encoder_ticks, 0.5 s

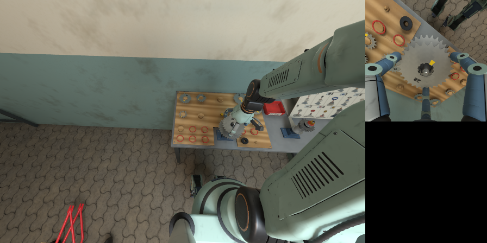R joints 7 9 133 2 30 -104, 326 -42 942, 0 0 -100, -8 100 0, 109, tips 0 -64 147, 54 31 147, -52 30 147. Torso joints 278. Base. Camera 37 212 1509, 46 2 -89, 4 -100 0
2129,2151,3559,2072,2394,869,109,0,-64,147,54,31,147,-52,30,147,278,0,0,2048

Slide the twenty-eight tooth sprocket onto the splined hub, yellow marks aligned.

2127,2163,3559,2067,2381,876,94,0,-56,148,43,24,148,-43,24,147,278,0,0,2048
